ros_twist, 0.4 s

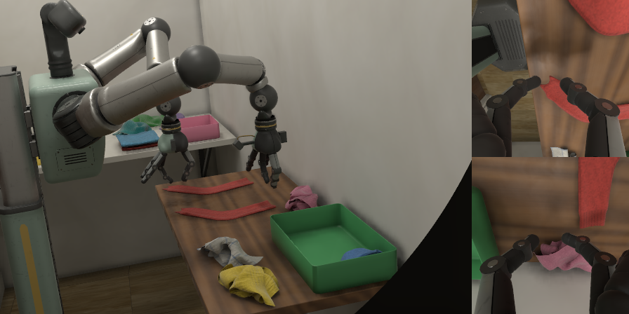R 559 -231 119, 0 1 -100, -6 100 1, 29, tips 0 -24 145, 23 103 129, 0 23 147, -23 101 131. L 346 30 93, -1 1 -100, 98 -18 -1, 24, tips 0 22 145, 23 -103 129, 0 -20 147, -23 -101 130. Base. Camera -3 -1859 686, 27 92 -27, 95 -30 -9

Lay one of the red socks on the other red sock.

right_twist: {linear: {x: 0.002, y: 0.100, z: -0.023}, angular: {x: -0.01, y: 0.00, z: 0.03}}
right_gripper: {position: 0.029}
right_thumb: {thumb_x: 0.000, thumb_y: 0.000, thumb_z: 0.000}
right_index: {index_x: 0.000, index_y: 0.000, index_z: 0.000}
right_middle: {middle_x: 0.000, middle_y: 0.000, middle_z: 0.000}
right_ring: {ring_x: 0.000, ring_y: 0.000, ring_z: 0.000}
left_twist: {linear: {x: -0.005, y: -0.074, z: -0.001}, angular: {x: -0.01, y: 0.01, z: -0.68}}
left_gripper: {position: 0.020}
left_thumb: {thumb_x: 0.000, thumb_y: -0.003, thumb_z: 0.000}
left_index: {index_x: 0.000, index_y: 0.000, index_z: 0.003}
left_middle: {middle_x: 0.000, middle_y: 0.004, middle_z: 0.000}
left_ring: {ring_x: 0.000, ring_y: 0.000, ring_z: 0.000}
cmd_vel: {linear: {x: 0.000, y: 0.000}, angular: {z: 0.000}}
